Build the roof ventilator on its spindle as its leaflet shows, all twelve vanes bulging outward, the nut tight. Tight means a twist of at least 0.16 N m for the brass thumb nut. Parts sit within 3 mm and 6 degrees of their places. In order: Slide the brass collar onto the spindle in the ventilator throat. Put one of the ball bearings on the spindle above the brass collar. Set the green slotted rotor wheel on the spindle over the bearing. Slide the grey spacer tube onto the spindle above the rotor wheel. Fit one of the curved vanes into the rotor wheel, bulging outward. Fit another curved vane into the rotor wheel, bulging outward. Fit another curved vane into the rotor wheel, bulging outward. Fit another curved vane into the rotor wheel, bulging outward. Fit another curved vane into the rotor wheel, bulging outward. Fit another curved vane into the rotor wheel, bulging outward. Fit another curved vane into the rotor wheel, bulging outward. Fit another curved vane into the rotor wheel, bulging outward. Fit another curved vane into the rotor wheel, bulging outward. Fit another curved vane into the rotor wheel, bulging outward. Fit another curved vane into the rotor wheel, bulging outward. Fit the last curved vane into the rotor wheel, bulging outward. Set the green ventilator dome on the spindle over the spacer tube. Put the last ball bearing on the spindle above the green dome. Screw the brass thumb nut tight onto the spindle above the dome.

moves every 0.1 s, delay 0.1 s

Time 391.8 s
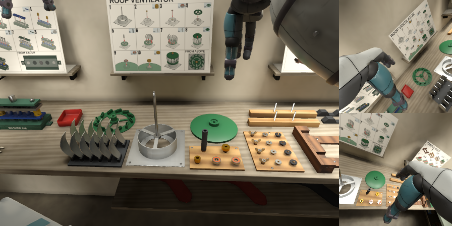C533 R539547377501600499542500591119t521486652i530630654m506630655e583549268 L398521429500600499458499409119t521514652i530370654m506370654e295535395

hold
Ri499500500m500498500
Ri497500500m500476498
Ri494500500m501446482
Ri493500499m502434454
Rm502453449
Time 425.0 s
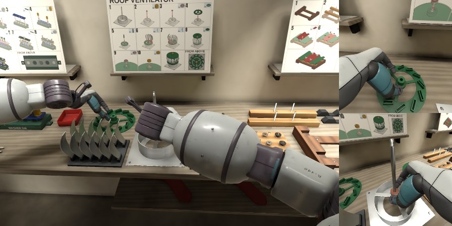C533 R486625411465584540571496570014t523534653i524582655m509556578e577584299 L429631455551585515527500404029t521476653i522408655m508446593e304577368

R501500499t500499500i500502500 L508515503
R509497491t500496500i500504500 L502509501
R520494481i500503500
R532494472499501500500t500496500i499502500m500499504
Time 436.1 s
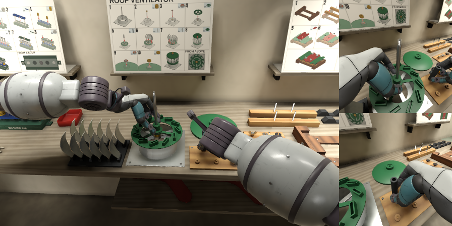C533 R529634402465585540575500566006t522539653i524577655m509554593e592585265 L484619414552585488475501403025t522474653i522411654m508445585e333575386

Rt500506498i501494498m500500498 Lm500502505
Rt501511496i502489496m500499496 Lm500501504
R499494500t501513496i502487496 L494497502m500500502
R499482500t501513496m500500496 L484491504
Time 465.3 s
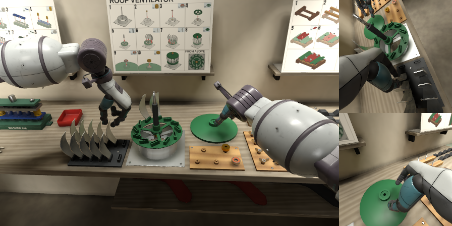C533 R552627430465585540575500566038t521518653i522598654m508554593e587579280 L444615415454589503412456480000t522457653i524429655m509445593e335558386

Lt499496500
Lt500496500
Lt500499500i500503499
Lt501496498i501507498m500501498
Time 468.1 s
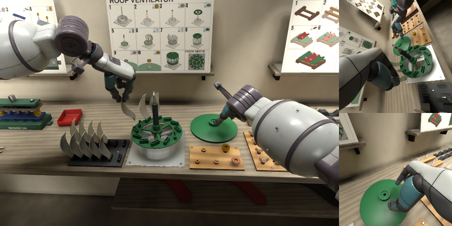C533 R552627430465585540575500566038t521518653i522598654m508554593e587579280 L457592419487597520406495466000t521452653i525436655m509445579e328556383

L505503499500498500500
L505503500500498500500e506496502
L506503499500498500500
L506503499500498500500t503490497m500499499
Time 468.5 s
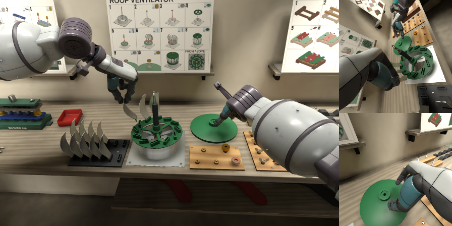C533 R552627430465585540575500566038t521518653i521598654m508554593e587578280 L459594418487597519407494463000t521452653i525436655m509445579e330556384

L505505499500498500500
L503504500
L501505500500499500500
L503504499499500502500
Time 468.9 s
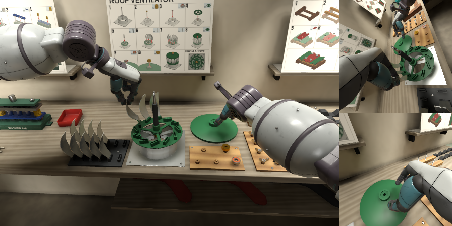C533 R552627431465585540575500566038t521518653i521598654m508554593e587578280 L461595418486597519408495461000t522452653i525436655m509444578e332555385

L505501499499500505500
L508499500499500506500
L508499500500500506500
L507499500499500507500
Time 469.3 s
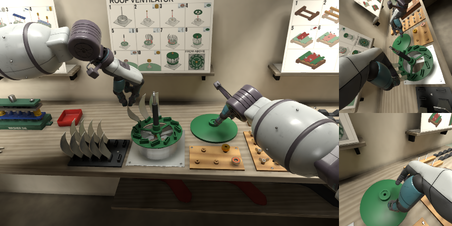C533 R552627431465585540575500566038t521518653i522598654m508554593e587578280 L463596418481597518409489461000t522452653i525436655m509444578e336554386

L507498500499500507500
L508498500499500506500
L508499500499501506500
L507500502498501506500
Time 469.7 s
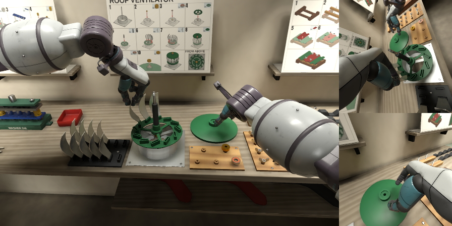C533 R552627431465585540575500566038t521518653i521598654m508554593e587578280 L465595418472595516410480461000t522452653i525436655m509444578e344552389

L505501504496500505500
L504501505495500504500e514495503
L504501506494500504500e513497503
L503501506494500503500e512499503
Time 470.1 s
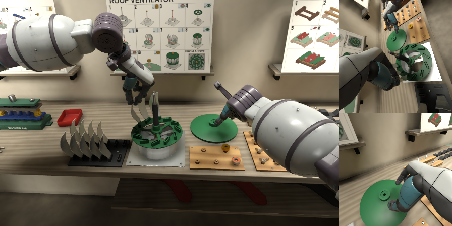C533 R552627430465585540575500566038t521518653i521598654m508554593e587578280 L467596419465593512411472463000t522452653i525436655m509444578e350550390

L503501506494500501500e508500502
L501502507494500501500
L500504506495500501500
L501503506496501501500
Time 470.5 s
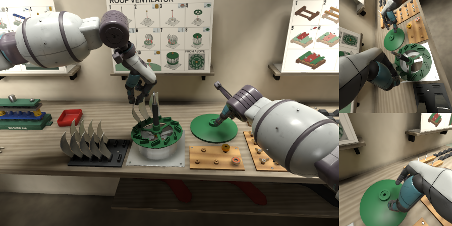C533 R552627430465585540575500566038t521518653i521598654m508554593e587579280 L468596421463593504412466466000t522452653i525436655m509444578e354550391

L501503505496500501500
L501503504496500500500
hold
hold
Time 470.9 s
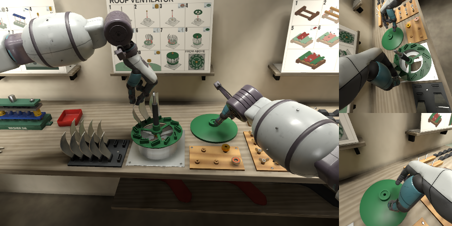C533 R552627430465585540575500566038t521518653i522598654m508554593e587579280 L469598423462592498413463468000t522452653i525436655m509444578e356551392

hold
hold
L503501504500508500500
L506502509500516501500
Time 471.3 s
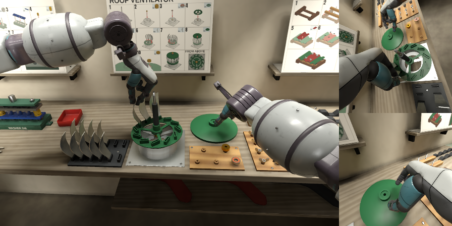C533 R552627430465585540575500566038t521518653i522598654m508554593e587579280 L469598423462592498413463468000t522452653i525436655m509444578e356551392

L509502511500519501500
L510502510500519500500
L510501508500520500500e513504503
L509500508501520500500i501510497e512500502
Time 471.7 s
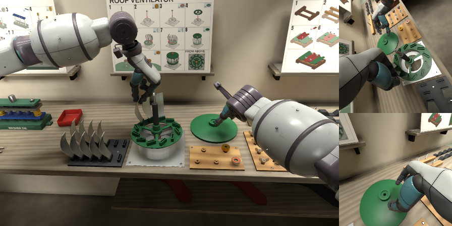C533 R552627431465585540575500566038t521518653i522598654m508554593e587579280 L472598427462592507408463491000t522452653i525436655m509444578e361554393

L511500507501519500500
L511501506500518500500
L507501504500512500500
hold
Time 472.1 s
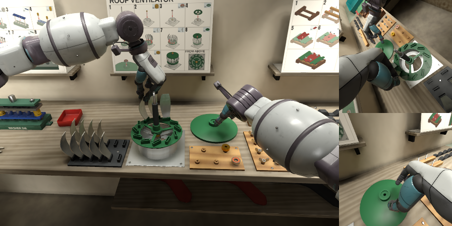C533 R552627430465585540575500566038t521518653i521598654m508554593e587578280 L476598430466592518409463516000t522452653i525436655m509444578e366555394

L499500500500500500500
hold
hold
hold
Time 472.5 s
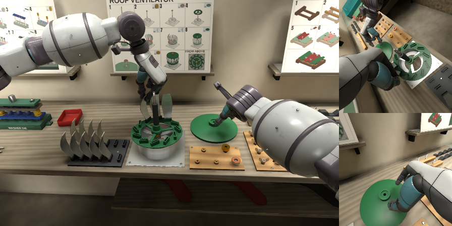C533 R552627430465585540575500566038t521518653i521598654m508554593e587578280 L477598431466592519409463520000t522452653i525436655m509444578e367555395

L502500501500503500500t501495498i501505498
L504500501500506500500t501500500i500499500
L503500501t500501500
hold
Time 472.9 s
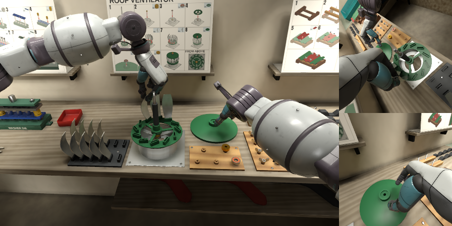C533 R552627430465585540575500566038t521518653i522598654m508554593e587578280 L478598431467592521410463525000t521453653i525434655m509444578e368555395

Lt500501500i500500501
Li500499500
Lt500505500i499495500m500500501
L501498500t500508500i498490500m500501506
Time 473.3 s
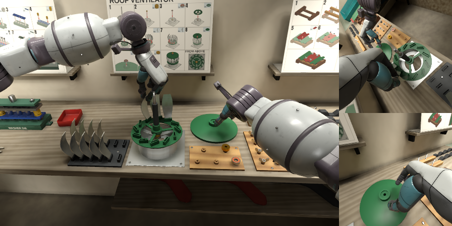C533 R552627430465585540575500566038t521518653i522598654m508554593e587578280 L478598431467592521410463525000t521455653i525435655m509444578e369555395

L503488498t500510500i498485500m500501507
L503476496t500506500i498487500m500500507
L492472493500495501500t500501500i499496499m500499505e493484496
L477478491500490502500t500498500i500501500m500500503e480485495
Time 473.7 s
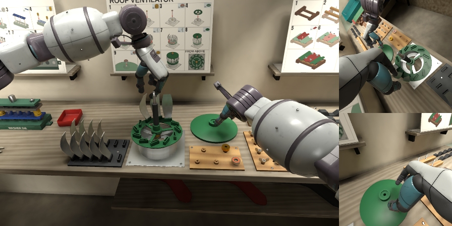C533 R552627431465585540575500566038t521518653i522598654m508554593e587578280 L478592430467592520410463524011t521464653i523421656m509445586e370553395

L461488489501485502500t500497500m500500503e465489493
L454497486501483502500i500501500m500500503
L455509478500483503500
L462516470500484503500m500500502
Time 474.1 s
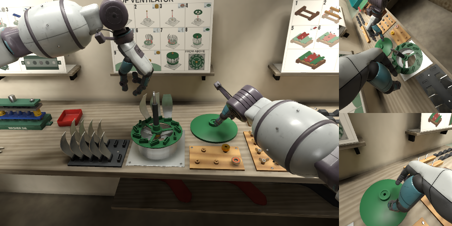C533 R552627430465585540575500566038t521518653i522598654m508554593e587579280 L462588425461591514408460504007t521461653i523423655m509445590e357549392

L472523463500487502500e464505490
L480526458500490502500m500501502e470504491
L484528456499491502500
L485529457499492501500
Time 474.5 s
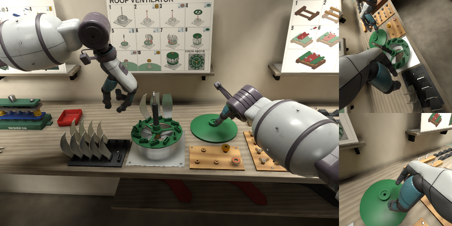C533 R552626430465585540575500566038t521518653i521598654m508554593e587579280 L451598409456590508410457488007t521461653i523423655m509445592e341551388

L485532466499493501500
L485531477499495501500
L488528488e487509496
L491523496
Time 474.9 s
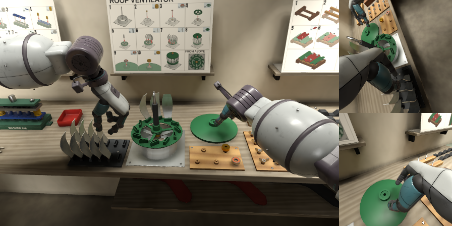C533 R552627430465585540575500566038t521518653i521598654m508554593e587578280 L444610396454589503413456480006t521461653i523423655m509446593e334556386

L496512500500500500500
L498504501
L500500500
hold
Lt500498500i500503500
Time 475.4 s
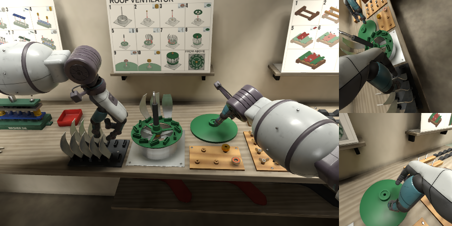C533 R552627430465585540575500566038t521518653i521598654m508554593e587579280 L443615395454589503413456480006t521461653i523423655m509446593e331558385

Lt500495500i501506500
Lt500495500i501506500
Lt500495500i501507500
Lt500495500i501506500
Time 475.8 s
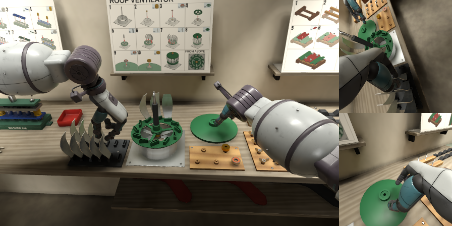C533 R552627431465585540575500566038t521518653i521598654m508554593e587579280 L443615395454589503413456480000t521457653i524428655m509446593e331558385

Lt500496500i501506500
L500498500t500495500
L501487500t500497500
L502473500t500496498i500505498m500500499
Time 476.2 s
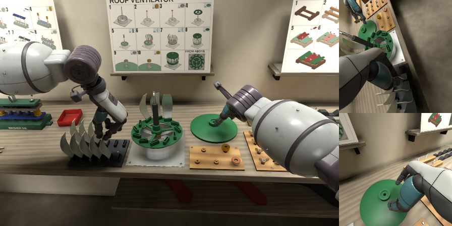C533 R552627431465585540575500566038t521518653i522598654m508554593e587579280 L443614395454589503413456480000t521453654i525434655m509446593e331558385

Re500499500 L504459501500500499500t501492497i501508497m500500496e504482499
L507453504501499498500t501489496i501510497e505478499
L508458516503498493500t501487496m500500496
L508470527506497488500i501507498m500500496
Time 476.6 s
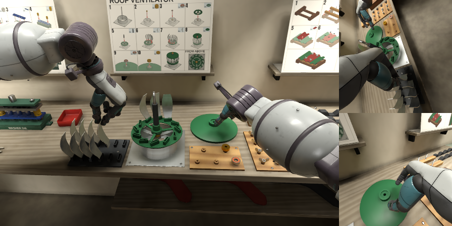C533 R552627430465585540575500566038t521518653i522598654m508554593e587578280 L445597397457590504412458479000t521454653i525437655m509445589e333552384

L506483536507496485500t502488496m500500496
L506490538508496484500m500500496
L509496536508496484500
L514499531509496485500t502490497m500500496e490509496
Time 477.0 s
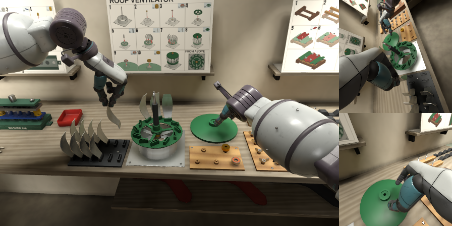C533 R552627431465585540575500566038t521518653i522598654m508554593e587578280 L449591411476596511406480471000t521453653i525436655m509445584e328553382

L519504519508497490500
L522506508506499495500m500500496
L516506501504500498500
hold
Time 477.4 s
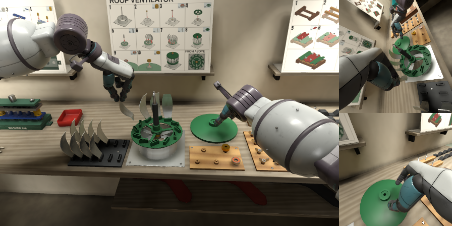C533 R552627430465585540575500566038t521518653i522598654m508554593e587578280 L457592418487597519406494467000t521453653i525436655m509445580e328556383

hold
Lt502489496m500499499
hold
hold
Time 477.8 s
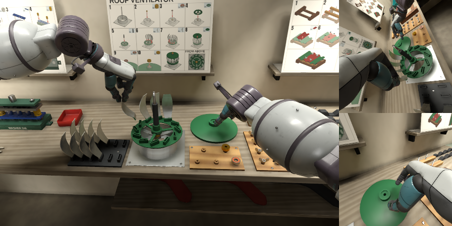C533 R552627430465585540575500566038t521518653i522598654m508554593e587578280 L457592418487597520406495466000t521453653i525436655m509445578e328556383

L501501500
hold
hold
hold
L501501500500499500500
